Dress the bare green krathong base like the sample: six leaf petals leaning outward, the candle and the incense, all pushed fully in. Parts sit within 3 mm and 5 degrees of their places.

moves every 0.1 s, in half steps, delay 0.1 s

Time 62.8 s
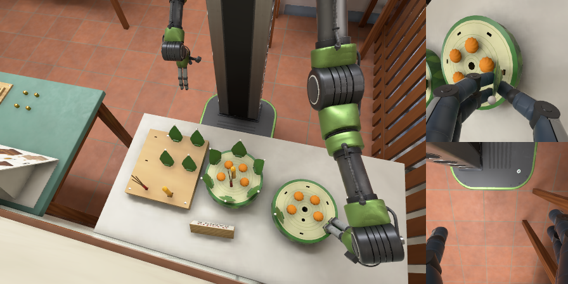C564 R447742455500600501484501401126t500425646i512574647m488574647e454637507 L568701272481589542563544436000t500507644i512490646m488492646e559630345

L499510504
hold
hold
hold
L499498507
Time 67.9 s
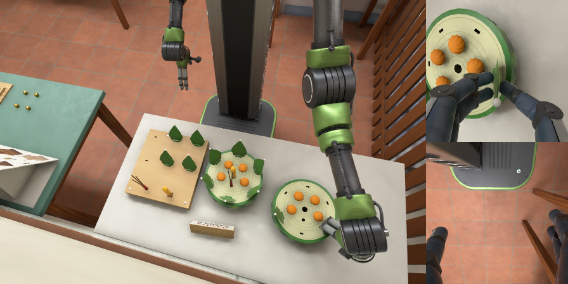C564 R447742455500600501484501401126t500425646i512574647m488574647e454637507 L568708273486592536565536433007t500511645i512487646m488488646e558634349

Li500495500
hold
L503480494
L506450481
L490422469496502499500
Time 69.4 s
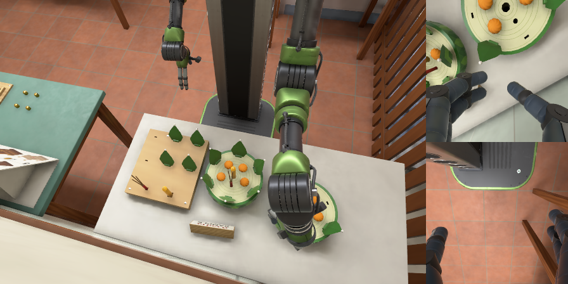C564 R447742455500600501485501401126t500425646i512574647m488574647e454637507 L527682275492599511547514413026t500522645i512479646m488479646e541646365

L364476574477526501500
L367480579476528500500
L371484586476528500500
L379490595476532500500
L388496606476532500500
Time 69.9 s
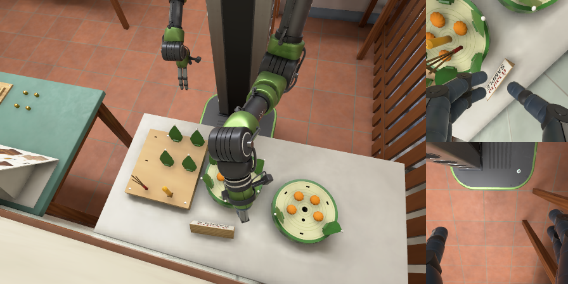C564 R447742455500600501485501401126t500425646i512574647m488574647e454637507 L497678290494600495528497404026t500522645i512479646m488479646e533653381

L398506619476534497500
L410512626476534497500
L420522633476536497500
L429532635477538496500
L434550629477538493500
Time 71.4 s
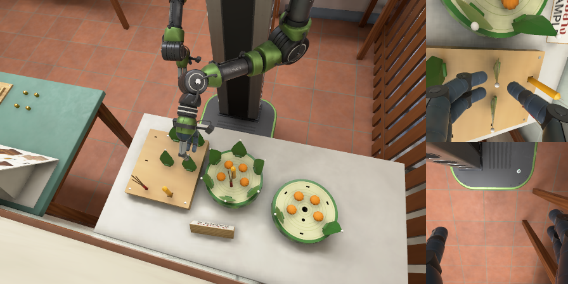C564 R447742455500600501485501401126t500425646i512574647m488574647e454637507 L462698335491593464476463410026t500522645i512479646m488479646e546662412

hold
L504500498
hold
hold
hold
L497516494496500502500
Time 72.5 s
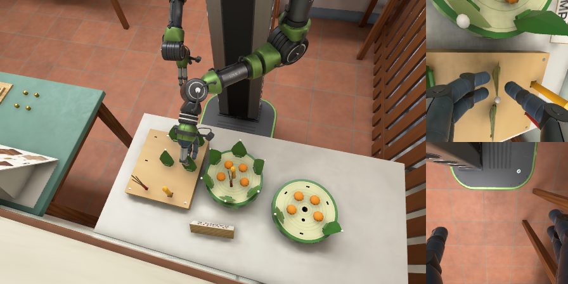C564 R447742455500600501484501401126t500425646i512574647m488574647e454637507 L461706332490592461475460412018t500518645i512483646m488483646e545661412

L498524490t500496500i500505500
Lt500496500i500505500m500504500
Lt500496500i500505500m500504500
Lt500496500i500505500
Lt500496500i500505500m500504500
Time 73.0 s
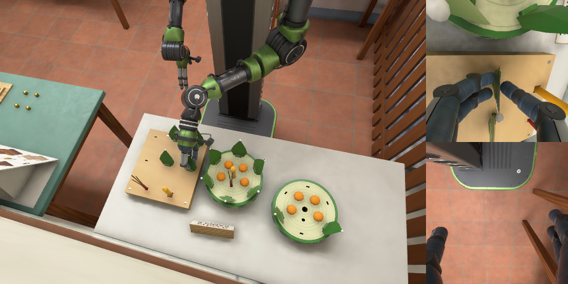C564 R447742455500600501485501401126t500425646i512574647m488574647e454637507 L460711330490592461476460412006t500513645i512490647m488488646e544661411

L501498499t500501500i500501500m500504501
L501492499
L500484500i500500499m500505500
L500472500t500493498i500506498m500503498
L501462501t500482492i500514494m500511494
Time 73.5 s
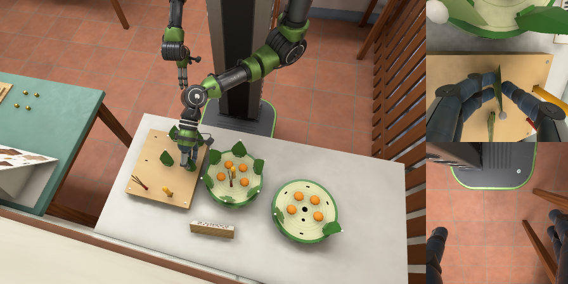C564 R447742455500600501484501401126t500425646i512574647m488574647e454637507 L460709330490592461475460412005t500513645i512491647m488492647e544661411

L501456499t500474486i500522489m500519489
L501454499t500476486i500524487m500521488
L500464497499500501500t500479487i500525486m500522488
Lt500482489i500527486
Lt500483490i500527485
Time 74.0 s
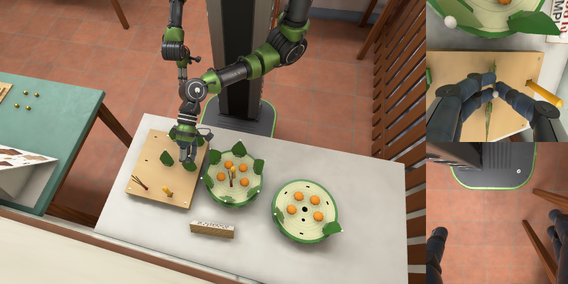C564 R447742455500600501484501401126t500425646i512574647m488574647e454637507 L461702331490592462476461411000t500504642i512491647m488492646e544661411

Lt500484491
hold
Lt500488493i500521489m500517491
L498490496t500496498i500508497m500506498
L500490500t500501500i500499500m500499500
L500490503t500502500i500498500m500498500
L502492507t500504500i500498499m500498499
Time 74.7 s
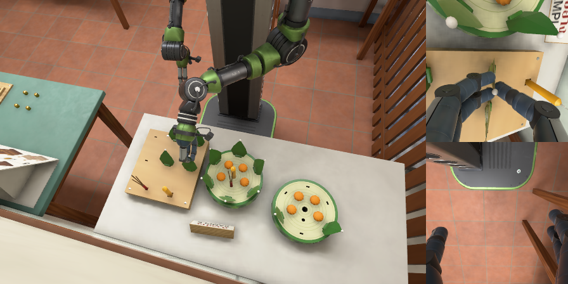C564 R447742455500600501485501401126t500425646i512574647m488574647e454637507 L461702331490592462476460412000t500504642i512489648m488490647e545661411

L502496510t500505500i500497499m500497499
L503500511t500512502i500490499m500490500
L503500511t500512502i500491499
L503500511t500511503i500494500
Li500498500
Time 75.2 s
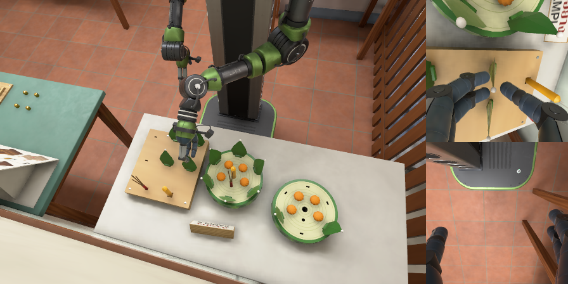C564 R447742455500600501485501401126t500425646i512574647m488574647e454637507 L461701333490591461476460412017t500515643i512481647m488482646e546661412

hold
Lt500502500
Lt500501500
hold
L501502499501500499500t500496500i500505500m500504500
L501520493504500498500m500505500
L501540484506500500500t500495500i500506500m500505500
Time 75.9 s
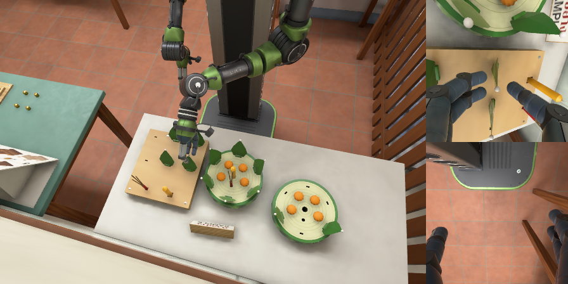C564 R447742455500600501484501401126t500425646i512574647m488574647e454637507 L461701334490592461476460412025t500521645i512479647m488480647e546662412

L499552480506500500500t500496500i500506500m500505500
L499548480t500496500i500506500m500505500
L499530486t500496500i500506500m500505500
L500514494t500496500i500506500m500505500
Lt500496500i500506500m500505500
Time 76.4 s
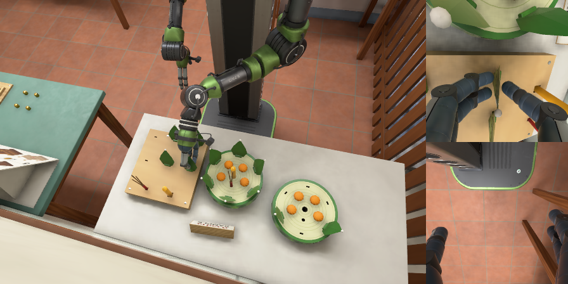C564 R447742455500600501485501401126t500425646i512574647m488574647e454637507 L461710330491593464475463411010t500514645i512488647m488487647e544661411

L501500501t500496500i500506500m500505500
Lt500501500i500501499m500505500
Lt500495498i500505498m500504498
Lt500484492i500513493m500511494
Lt500474485i500520489m500517490
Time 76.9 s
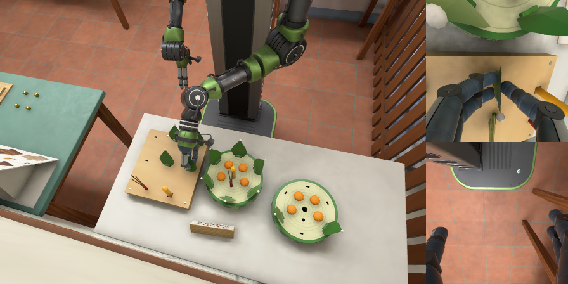C564 R447742455500600501484501401126t500425646i512574647m488574647e454637507 L461710330491593464475463411004t500513646i512492647m488492647e544661411

Lt500473484i500521488m500520489
Lt500475485i500521489
L500496500
L500490500
L500484500
L501478501
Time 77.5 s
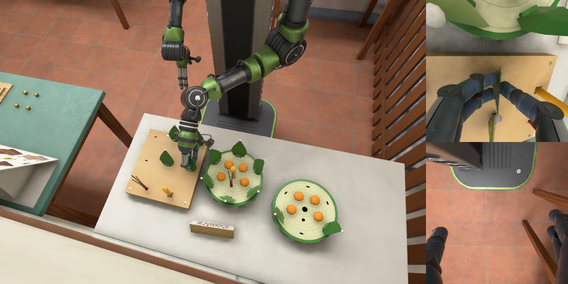C564 R447742455500600501484501401126t500425646i512574647m488574647e454637507 L461710330491593464475463410000t500510644i512494646m488492646e544661411

L501474501
L503466500
L501462499
L501462499
L500474500
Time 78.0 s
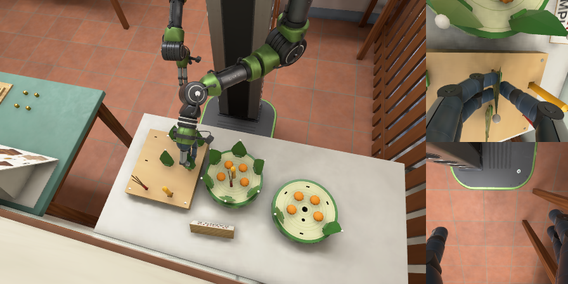C564 R447742455500600501485501401126t500425646i512574647m488574647e454637507 L461704330491593464475463411000t500510644i512494646m488492646e544661411

hold
hold
hold
L508468497499496501500
L515434489499492504500
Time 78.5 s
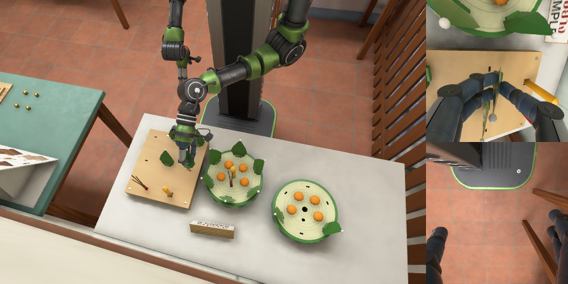C564 R447742455500600501484501401126t500425646i512574647m488574647e454637507 L461701330491593464475463411000t500510644i512493646m488492646e544661411

L529398477496484510500
L545384465496476513500
L562384449495468514500
L578394438495462514500
L593414427495458512500
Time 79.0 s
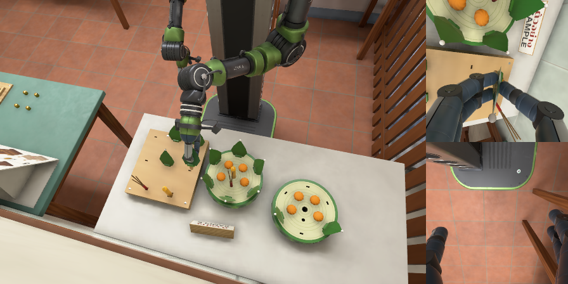C564 R447742455500600501484501401126t500425646i512574647m488574647e454637507 L469679323489591460492459409000t500509644i512493646m488492646e543661410

L604432421496456507500t500477487m500521489
L615454423499454504500
L625472430500452503500
L635494446504452501500
L640512462507452498500
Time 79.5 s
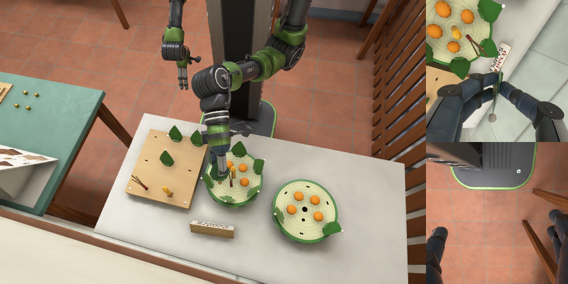C564 R447742455500600501484501401126t500425646i512574647m488574647e454637507 L492667307498590457525459412000t500510644i512494646m488492646e542661405

L641532479511450497500
L638546490514452496500
L633564499517452496500
L626576506518454495500
L613592513518458495500
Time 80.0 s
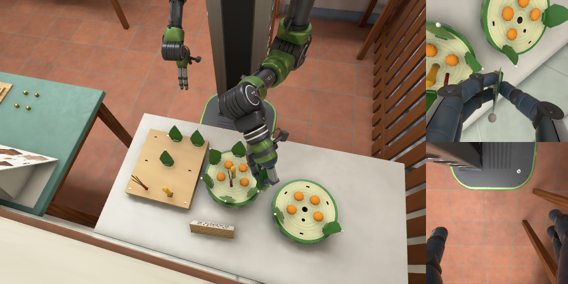C564 R447742455500600501484501401126t500425646i512574647m488574647e454637507 L522676304512594467554466423000t500510644i512494646m488492646e545661405

L597600515518464495500
L564596512513476498500
L534582507507486498500
L513552504
L503526503
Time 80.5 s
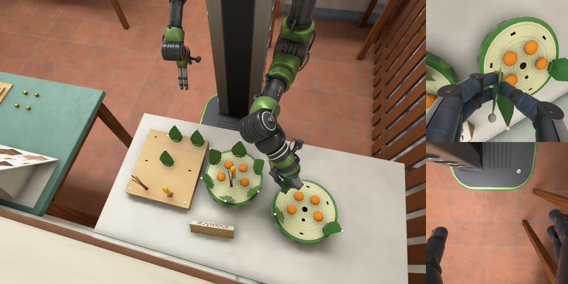C564 R447742455500600501484501401126t500425646i512574647m488574647e454637507 L538694306519596480568472432000t500510644i512494646m488492646e548661407

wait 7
L499498501
hold
hold
hold
L501510501501500499500
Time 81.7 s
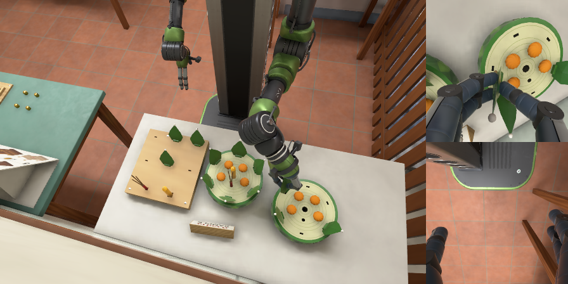C564 R447742455500600501484501401126t500425646i512574647m488574647e454637507 L538697306520596481569472433000t500510644i512494646m488492646e548661407

L503520500
L503524500
L501520501
L501518501
L501516501
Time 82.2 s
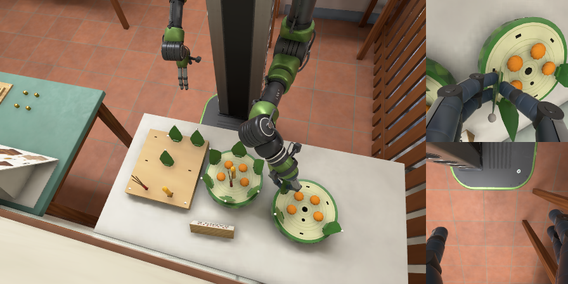C564 R447742455500600501485501401126t500425646i512574647m488574647e454637507 L539701306521596481568472433000t500510644i512494646m488492646e548661407

L500512500
hold
hold
hold
L500508500
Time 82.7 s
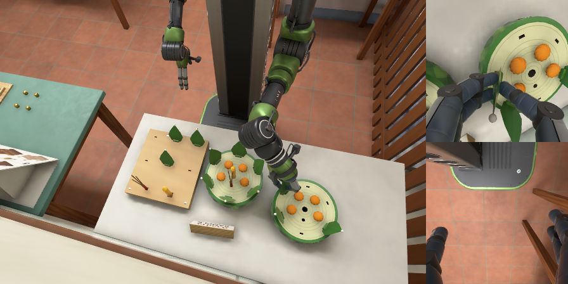C564 R447742455500600501484501401126t500425646i512574647m488574647e454637507 L539703306521596481568472433000t500510644i512494646m488492646e548661408

L501516501500498500500
L501524501
L501524501497498500500
L500520500
L500512500t500483492i500517492m500517492
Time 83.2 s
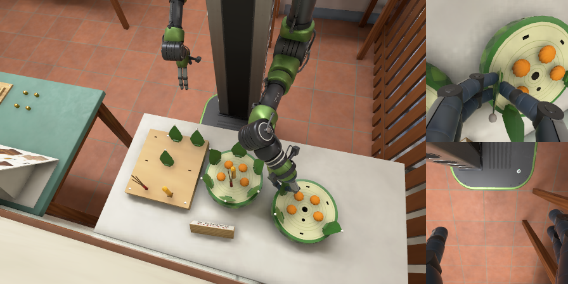C564 R447742455500600501484501401126t500425646i512574647m488574647e454637507 L539706306521596481569472433000t500510644i512493646m488492646e548661408

Lt500494498i500506498m500506498
L500504500t500501500i500499500m500499500
Lt500502500i500498500m500498500
L501504499t500503500i500497500m500497500
Lt500503500i500496500m500496500
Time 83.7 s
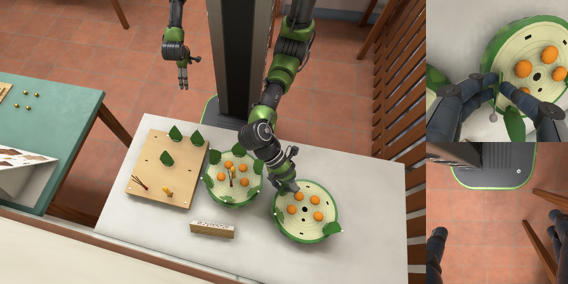C564 R447742455500600501485501401126t500425646i512574647m488574647e454637507 L538707307521596480569471434003t500512644i512492647m488491646e549661408

Lt500511500i500487500m500489500
Lt500510501i500489500
Lt500506501
L500494503
L493468507
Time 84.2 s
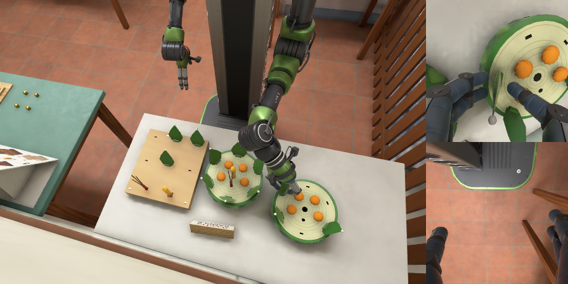C564 R447742455500600501484501401126t500425646i512574647m488574647e454637507 L539708306521596480569471434025t500522645i512480647m488480646e549661408

L487436515
L474402525500502500500
L464384534500508500500
L446384551497516500500
L431396564497526500500
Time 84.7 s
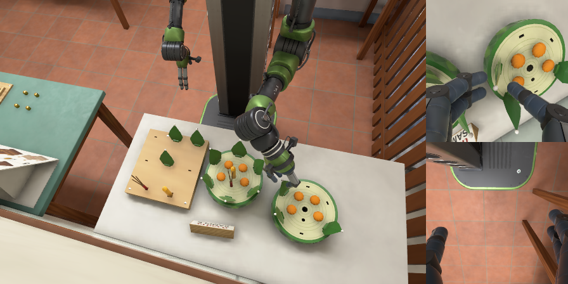C564 R447742455500600501484501401126t500425646i512574647m488574647e454637507 L535694310520596480568471433026t500522645i512479647m488479646e549661409

L416424581497536500500
L406448590496544502500
L399474597494550500500
L395490599494552500500
L392506599494552500500
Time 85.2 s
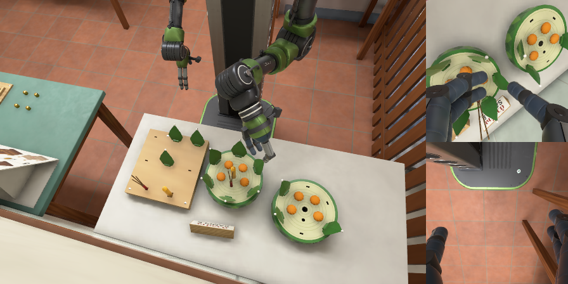C564 R447742455500600501485501401126t500425646i512574647m488574647e454637507 L519678324515595473552469420026t500522645i512479647m488479646e553662417

L390514598496554502500
L390520595497554500500
L392526593497554500500
L389532591499554499500
L390542586499554499500
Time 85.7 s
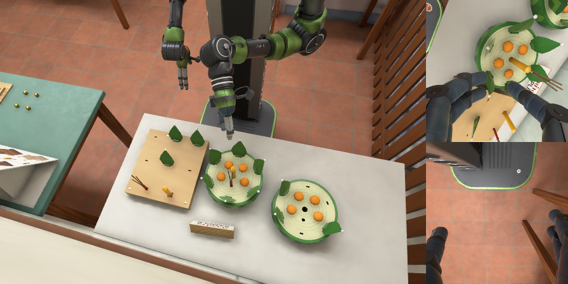C564 R447742455500600501485501401126t500425646i512574647m488574647e454637507 L495679345504594465517465408026t500522645i512479647m488479646e561661421

L392556572497552497500
L401570553497548497500
L426576525499534499500
L455572502500520500500
L478550491
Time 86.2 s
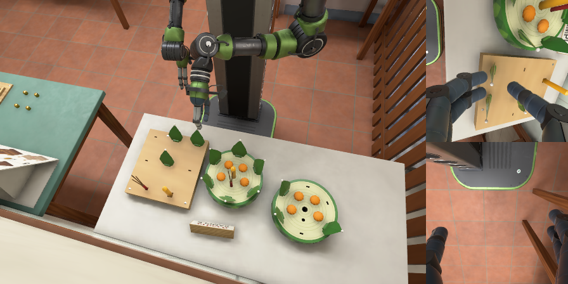C564 R447742455500600501485501401126t500425646i512574647m488574647e454637507 L471691360492593463480462410026t500522645i512479647m488479646e561661418

L493526493501504501500
hold
hold
hold
L498518493497500500500
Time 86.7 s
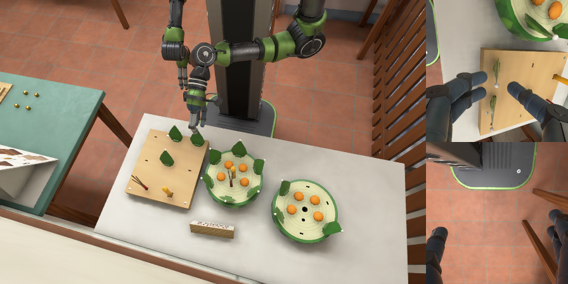C564 R447742455500600501484501401126t500425646i512574647m488574647e454637507 L468698359490593464477463410026t500522645i512479647m488479646e560661418

L497536489496498502500t500496500i500504500m500504500
L495554482496498502500t500495500i500505500
L495558479t500495500i500505500m500504500
L495552479t500495500i500505500m500504500
L495540482t500495500i500505500m500504500
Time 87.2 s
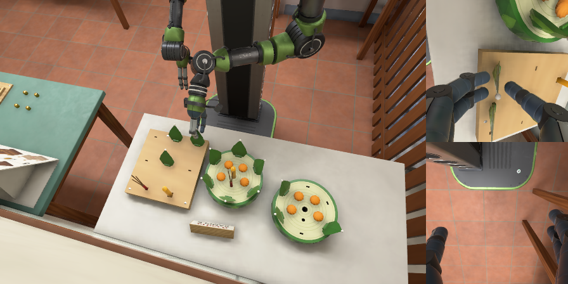C564 R447742455500600501484501401126t500425646i512574647m488574647e454637507 L468705357490592462478461411018t500518645i512483647m488483646e559661418

L498524490499500501500t500495500i500505500m500504500
L500510494t500495500i500505500m500504500
Lt500495500i500505500m500504500
Lt500499500i500505500m500505500
Lt500501500i500506500m500505500
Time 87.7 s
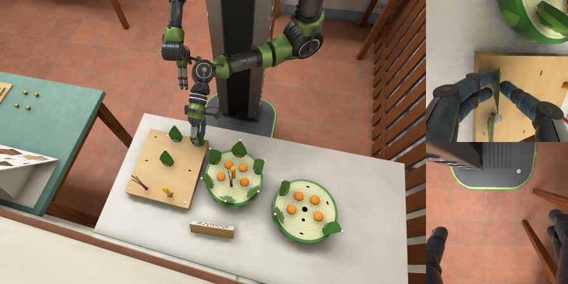C564 R447742455500600501485501401126t500425646i512574647m488574647e454637507 L467711354490592461478460411005t500511646i512490647m488488646e558662418

Li500501499m500505500
Lt500493498i500504498m500503499
Lt500482491i500511494m500509495
L500496500t500473485i500519491m500516491
L500492500t500473483i500522488m500520489
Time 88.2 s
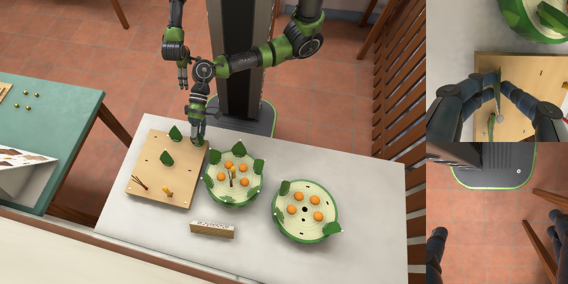C564 R447742455500600501484501401126t500425646i512574647m488574647e454637507 L467711354490592461478460411003t500512646i512492647m488492647e558662418

L500486500t500474485
L500478500
L501472501
L503466500
L501464499
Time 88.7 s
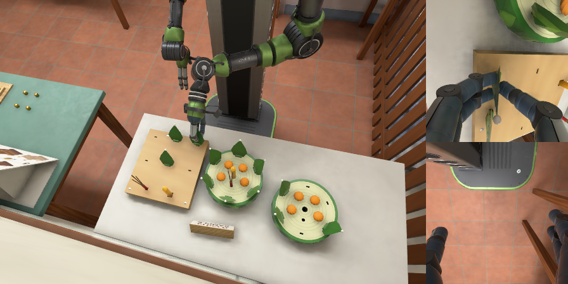C564 R447742455500600501485501401126t500425646i512574647m488574647e454637507 L467707354490592461478460411000t500509644i512493646m488492646e558662418

L501464499
L500474500
hold
hold
hold
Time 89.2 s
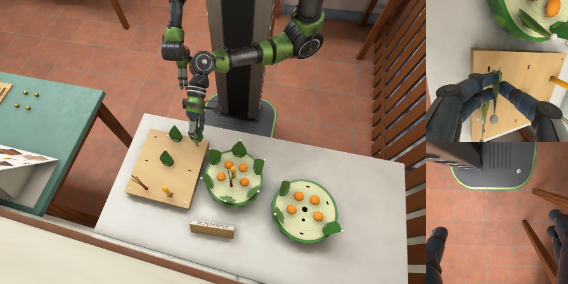C564 R447742455500600501484501401126t500425646i512574647m488574647e454637507 L467701354490592461478460411000t500509644i512493646m488492646e558662418

L502478491503490508500
L503456481508478521500
L507446466515462535500
L508450456516452544500
L510454447520442550500
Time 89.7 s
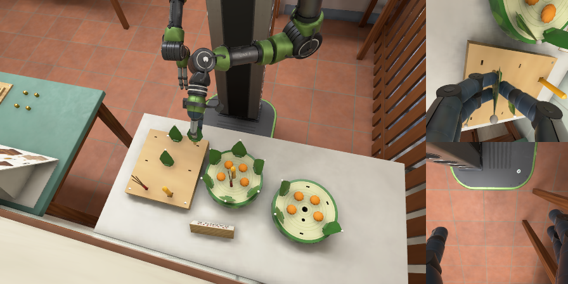C564 R447742455500600501485501401126t500425646i512574647m488574647e454637507 L467694351483592464496463407000t500509644i512493646m488492646e558662418

L513454444521440551500
L515456441523438553500
L517456440521438551500
L520458440521436551500
L522458439522436550500t500475486m500521489
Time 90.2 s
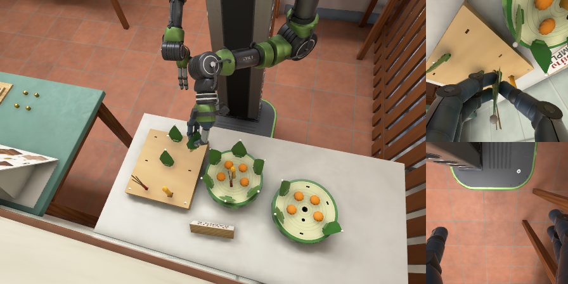C564 R447742455500600501485501401126t500425646i512574647m488574647e454637507 L470685339463587466548487413000t500509644i512493646m488492646e553662416

L527460438524436548500
L528460439522436547500
L529460438522434547500
L532462440522434547500
L535466440524434546500
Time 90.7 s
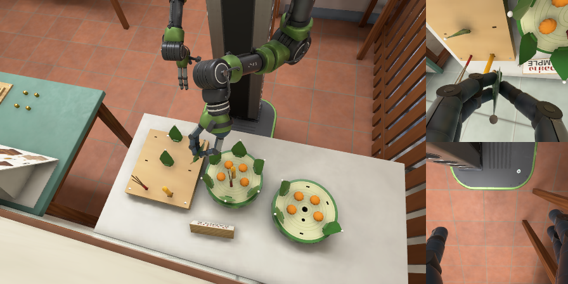C564 R447742455500600501484501401126t500425646i512574647m488574647e454637507 L474677327451578460579520442000t500509644i512493646m488492646e548662412

L539468441524434546500
L542470444524434546500
L548474447524434546500
L553480451525434544500
L557486452525434544500
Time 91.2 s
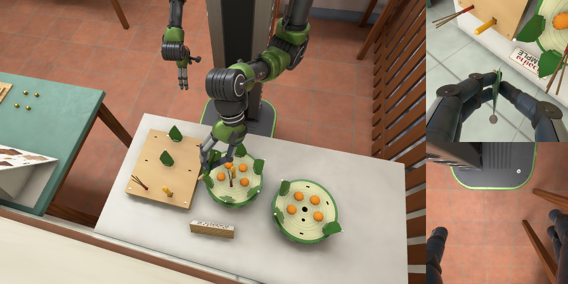C564 R447742455500600501485501401126t500425646i512574647m488574647e454637507 L484669313449567446581558496000t500509644i512493646m488492646e544661405

L560492454524434546500
L564498458524434546500
L569506462525434547500
L573510464525434547500
L578514468526436545500
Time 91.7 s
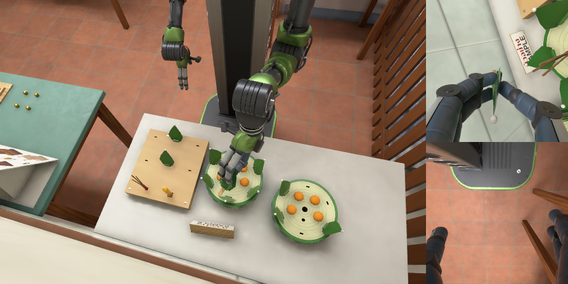C564 R447742455500600501484501401126t500425646i512574647m488574647e454637507 L497669303457562434547578542000t500509644i512493646m488492646e545660401

L579518472528436544500
L582520475528436544500
L584520479531434544500
L587520481531434544500
L588520483533436544500
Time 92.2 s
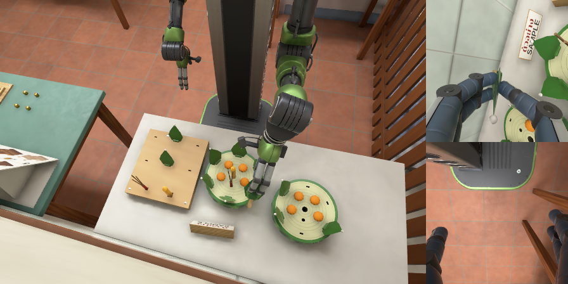C564 R447742455500600501484501401126t500425646i512574647m488574647e454637507 L513672297468563429499574567000t500509644i512493646m488492646e548661401

L590522484535436542500
L590522487536436541500
L592520491537436539500
L590520493537438539500t500476487m500522488
L592518494539438538500
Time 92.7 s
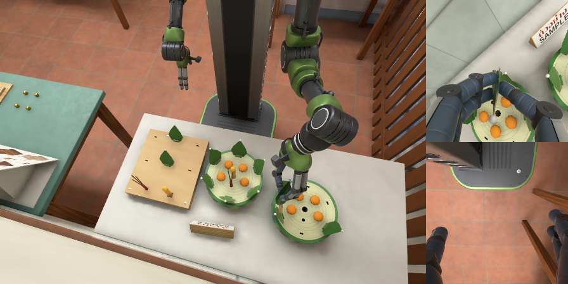C564 R447742455500600501484501401126t500425646i512574647m488574647e454637507 L534678294481574436441543568000t500509644i512493646m488492646e552660398

L590520495542438538500
L589518497544438535500
L588520498547438534500
L585520501548440533500
L584522503548440533500
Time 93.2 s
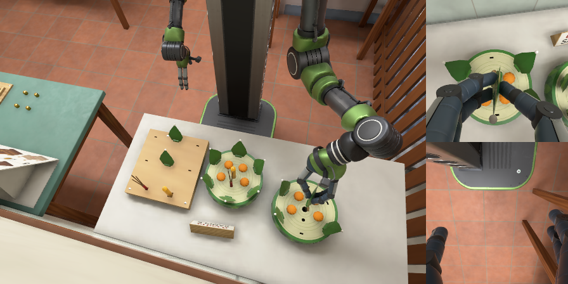C564 R447742455500600501484501401126t500425646i512574647m488574647e454637507 L552682293484586452410508544000t500509644i512493646m488492646e558659392

L581522503550442531500
L578526506553442531500
L573528506553444531500
L564534507550448529500
L547548505538460521500
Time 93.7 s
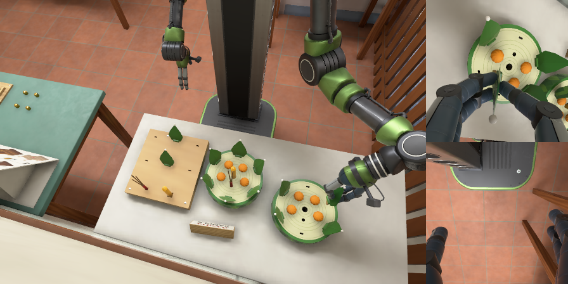C564 R447742455500600501484501401126t500425646i512574647m488574647e454637507 L571688295475595482404473493000t500509644i512493646m488492646e566655384

L529558504526476513500
L512546505512488505500
L504524504
L500506503
hold
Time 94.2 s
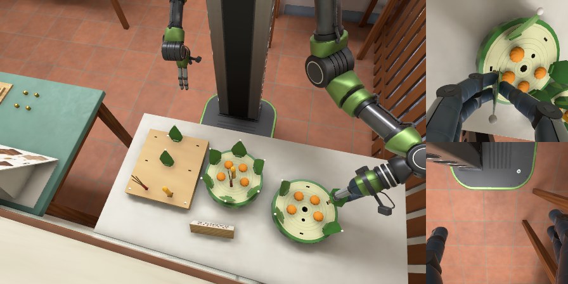C564 R447742455500600501484501401126t500425646i512574647m488574647e454637507 L576697296469595493409468474000t500509644i512493646m488492646e570653381

hold
hold
L497510503
L497518503501500499500
L496522504
L496518502
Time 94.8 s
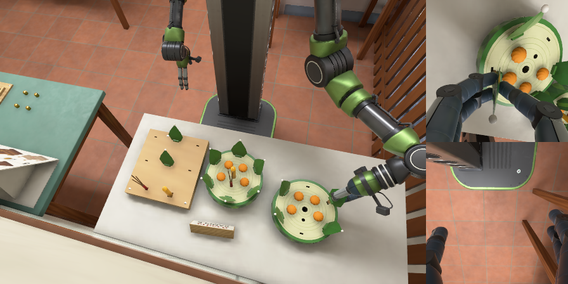C564 R447742455500600501485501401126t500425646i512574647m488574647e454637507 L575699296469595492409469474000t500509644i512493646m488492646e569653381

L499516501
L499516501
hold
L499506501
hold
